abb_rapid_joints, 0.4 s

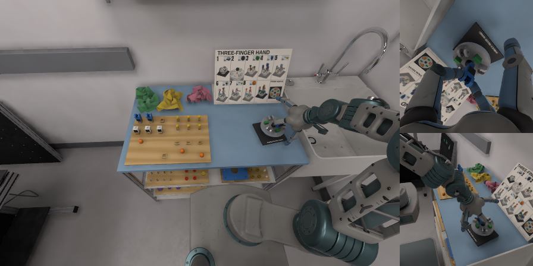R joints 106 -82 11 122 -19 17 -114, 453 -239 144, 53 10 -84, -18 98 0, 25, tips 0 -23 156, 107 0 151, 0 21 156, -107 0 151. Torso joints 591. Base. Head -2 57. Camera 11 161 730, 55 -2 -83, -3 -100 0
MoveAbsJ [105.7,-82.0,11.1,122.5,-18.6,17.3,-114.0], vmax, fine, tool0;
g_MoveTo 25.0;
Set_thumb [0.0,-22.9,156.0];
Set_index [107.2,0.0,150.8];
Set_middle [0.0,21.1,156.4];
Set_ring [-106.6,0.0,151.0];
Set_torso [590.7];
Set_base [0.0,0.0,0.0];
Set_head [-1.9,56.6];

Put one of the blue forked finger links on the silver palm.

MoveAbsJ [103.6,-81.6,12.0,121.1,-16.4,20.4,-113.2], vmax, fine, tool0;
g_MoveTo 10.0;
Set_thumb [0.0,-21.3,155.3];
Set_index [107.2,0.0,150.2];
Set_middle [0.0,18.8,155.6];
Set_base [0.1,0.0,0.0];
Set_head [-2.0,56.5];
